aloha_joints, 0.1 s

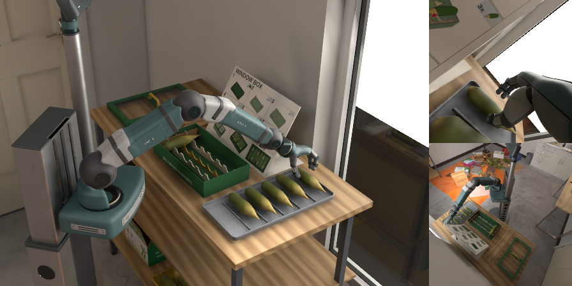R joints -37 56 73 2 -12, 654 463 920, 25 3 -97, 67 72 20, 49, tips 15 15 125, 24 79 125, 6 79 126. Torso joints 655. Base. Camera 772 -1388 2199, -20 82 -54, 97 24 0
[-0.652, 0.977, 1.279, 0.028, -0.209, 0.51, 0.015, 0.015, 0.125, 0.024, 0.079, 0.125, 0.006, 0.079, 0.126, 0.655, 0.000, 0.000, 0.000]

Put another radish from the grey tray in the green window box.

[-0.652, 1.014, 1.265, -0.005, -0.204, 0.52, 0.015, 0.015, 0.125, 0.024, 0.079, 0.125, 0.006, 0.079, 0.126, 0.655, 0.000, 0.000, 0.000]
